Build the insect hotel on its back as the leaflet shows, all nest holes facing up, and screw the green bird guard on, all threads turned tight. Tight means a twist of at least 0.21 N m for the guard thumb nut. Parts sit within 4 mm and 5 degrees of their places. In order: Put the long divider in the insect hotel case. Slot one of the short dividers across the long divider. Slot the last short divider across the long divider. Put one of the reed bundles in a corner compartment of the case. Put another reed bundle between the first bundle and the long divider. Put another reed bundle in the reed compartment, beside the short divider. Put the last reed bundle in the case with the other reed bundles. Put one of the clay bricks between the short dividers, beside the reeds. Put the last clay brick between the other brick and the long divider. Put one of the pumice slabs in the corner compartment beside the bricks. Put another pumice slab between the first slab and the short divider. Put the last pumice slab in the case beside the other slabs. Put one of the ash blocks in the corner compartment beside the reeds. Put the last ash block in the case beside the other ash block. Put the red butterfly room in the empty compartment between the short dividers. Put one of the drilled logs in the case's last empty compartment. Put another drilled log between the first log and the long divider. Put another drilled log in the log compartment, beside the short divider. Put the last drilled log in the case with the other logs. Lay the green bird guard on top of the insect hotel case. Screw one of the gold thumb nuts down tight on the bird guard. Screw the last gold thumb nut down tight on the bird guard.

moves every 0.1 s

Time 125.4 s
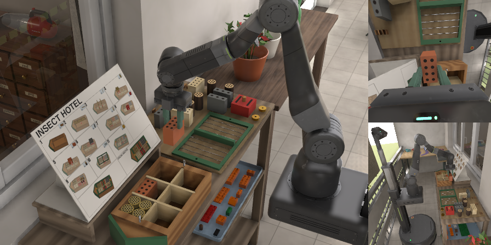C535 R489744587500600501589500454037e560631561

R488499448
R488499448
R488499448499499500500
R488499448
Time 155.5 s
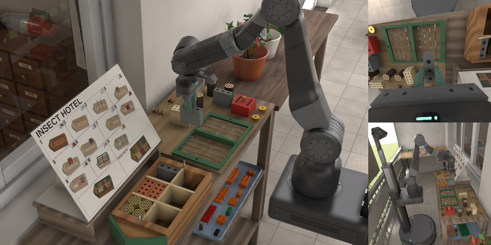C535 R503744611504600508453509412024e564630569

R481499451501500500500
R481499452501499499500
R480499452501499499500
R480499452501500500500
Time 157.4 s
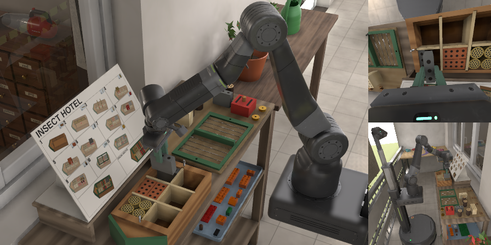C535 R482753560507599514455516412024e549636547

R502499502
hold
hold
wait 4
R501501500500500500506
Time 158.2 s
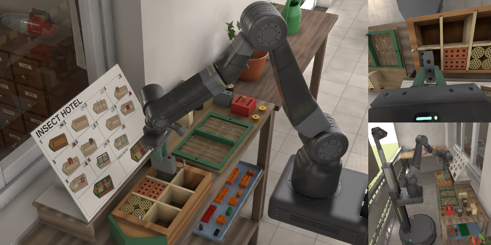C535 R482753560507599514455516412024e549636547

R501504501
R501506501
R501507500
R502508500
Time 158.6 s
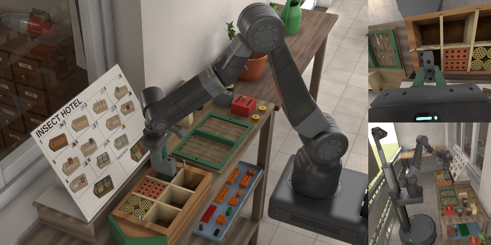C535 R482756561507599514455516412024e547637547

R502511501
R501518501
R501525501
R501527500
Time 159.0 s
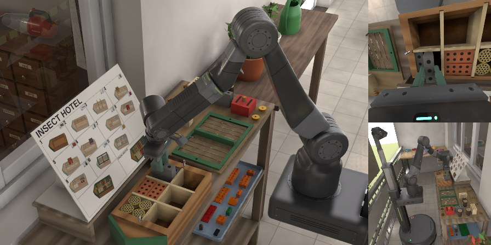C535 R482764561507599514455516412024e542640546

R501524500
R502516500
R502509501
R502503501
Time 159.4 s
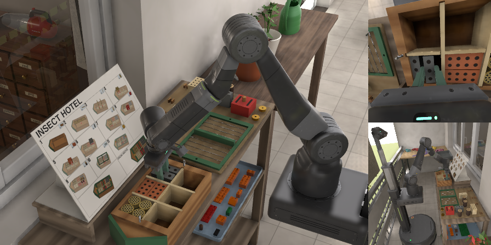C535 R482772561507599514455516412024e537644546

hold
R501499500
hold
R501499500500500500510
R501499500500500500505
hold
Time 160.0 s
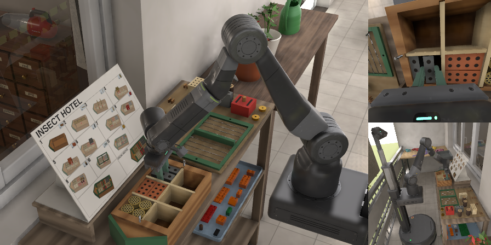C535 R482772561507599514455516412024e537644546

hold
R502499502
R502495501
R502492501
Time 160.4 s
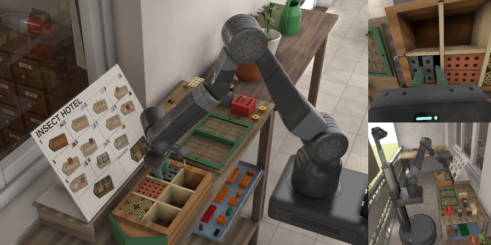C535 R482772561507599514455516412029e537644546

R502490501
R502490501
hold
R501498500
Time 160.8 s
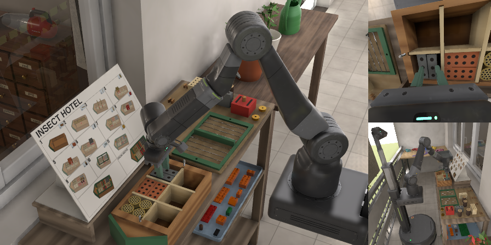C535 R482768561507599514455516412029e540642546

hold
hold
hold
R502490502499500501500
R503482505497500502521
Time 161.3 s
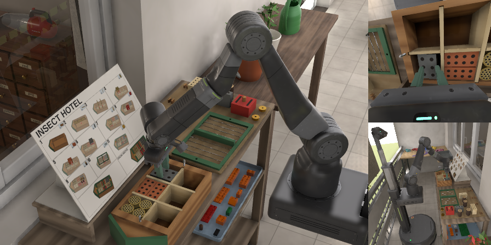C535 R482767561507599514455515412029e541641546

R507486512492500504500
R511495519488500506500
R512499523485500508500
R512499524484500508500
